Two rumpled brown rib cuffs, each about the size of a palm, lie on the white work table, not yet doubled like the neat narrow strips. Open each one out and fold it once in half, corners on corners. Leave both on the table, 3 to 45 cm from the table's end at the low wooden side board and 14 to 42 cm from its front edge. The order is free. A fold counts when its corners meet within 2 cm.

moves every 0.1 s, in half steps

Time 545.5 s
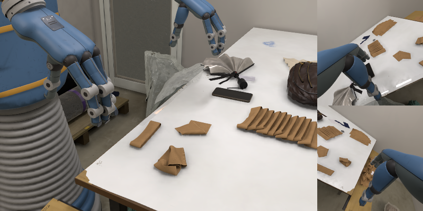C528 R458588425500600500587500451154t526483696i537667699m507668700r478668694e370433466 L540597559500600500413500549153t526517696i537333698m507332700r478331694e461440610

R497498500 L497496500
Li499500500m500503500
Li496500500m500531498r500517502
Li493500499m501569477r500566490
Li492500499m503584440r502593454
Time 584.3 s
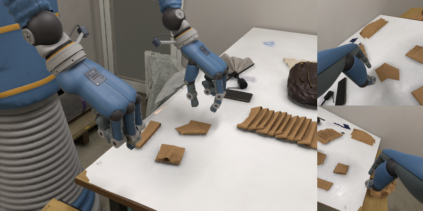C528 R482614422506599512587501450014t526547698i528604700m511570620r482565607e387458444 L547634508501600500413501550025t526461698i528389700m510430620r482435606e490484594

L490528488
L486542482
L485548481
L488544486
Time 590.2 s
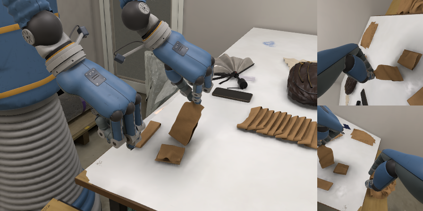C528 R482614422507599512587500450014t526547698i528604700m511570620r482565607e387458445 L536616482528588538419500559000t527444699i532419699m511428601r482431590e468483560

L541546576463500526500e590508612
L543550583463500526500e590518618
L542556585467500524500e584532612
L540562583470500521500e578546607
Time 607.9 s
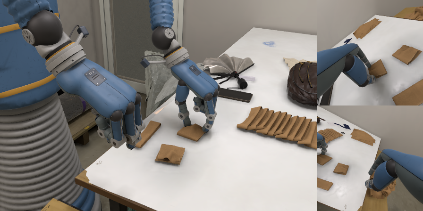C528 R482614422506599512587501450014t526547698i528604700m511570620r482565607e387458444 L538647495502600499414502551022t527457697i528386700m511430609r482434596e492499587

L499492504i499500500m500500505r500501505
L499478504m500500505r500501504
L500460508r500501503
L504440517m500500503r500501503
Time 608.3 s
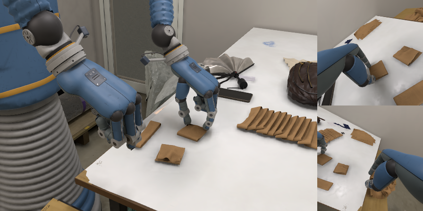C528 R482614422506599512587501450014t526547698i528604700m511570620r482565607e387458444 L539643495502600499414503551023t527457697i527386700m511430614r482435601e492497588

L507430531t500508501i500499500m499500504r500501506
L512428546t499513501i499494500
L512442549m500500504r500500503
L510466536t500506500
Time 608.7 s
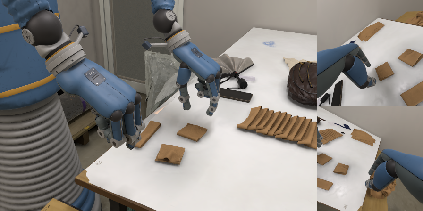C528 R482614423506599512587501450014t526547698i528604700m511570620r482565607e387458444 L540633501503600498414503551038t526469698i526381700m511430619r482436607e491488595

Li500499500
hold
hold
hold
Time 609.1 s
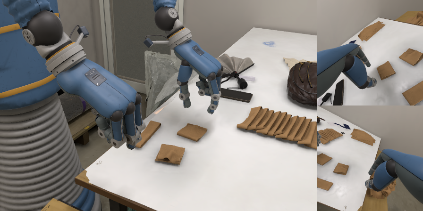C528 R482614422506599512587501450014t526547698i528604700m511570620r482565607e387458444 L541632502502600499414502551039t527470698i527380700m511430619r482436607e491486596

L498482520
L502464540
L506444565
L508430583
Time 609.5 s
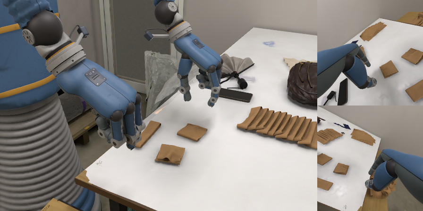C528 R482614423506599512587501450014t526547698i528604700m511570620r482565607e387458444 L542627508503600499414503551039t527470698i527380700m511430619r482436607e491482601

L508422594
L509418600
L509418600
L508420597e469432564
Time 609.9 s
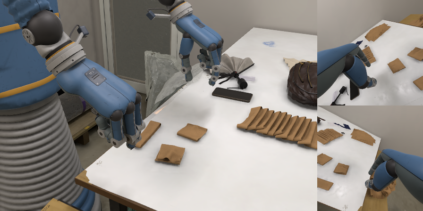C528 R482614423506599512587501450014t526547698i528604700m511570620r482565607e387458444 L544613523503600498414504551039t527470698i527380700m511430619r482436607e489472617

L507430587e467438548
L503442571e469448531
L501464547503500503500e478466507
L500480524
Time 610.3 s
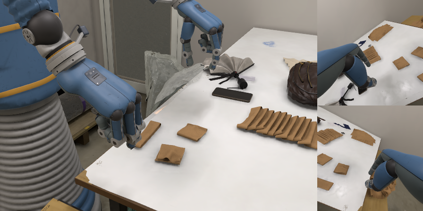C528 R482614423506599512587501450014t526547698i528604700m511570620r482565607e387458444 L545604534503600497414504552039t527470698i527380700m511430619r482436607e485463628

hold
hold
hold
hold
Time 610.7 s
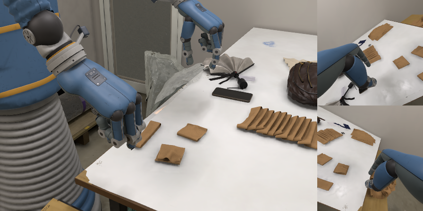C528 R482614423506599512587501450014t526547698i528604700m511570620r482565607e387458444 L545604534502600498414503552039t527470698i527380700m511430619r482436607e484461627

hold
hold
hold
hold
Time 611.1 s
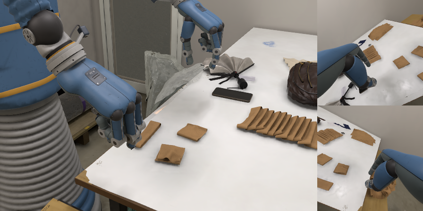C528 R482614423506599512587500450014t526547698i528604700m511570620r482565607e387458444 L545604535502600499414502551039t527470698i527380700m511430619r482436607e483461627

hold
hold
hold
hold
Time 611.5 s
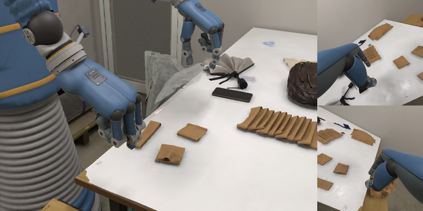C528 R482614423506599512587501450014t526547698i528604700m511570620r482565607e387458444 L545604535502600499414502551039t527470698i527380700m511430619r482436607e483461627

done
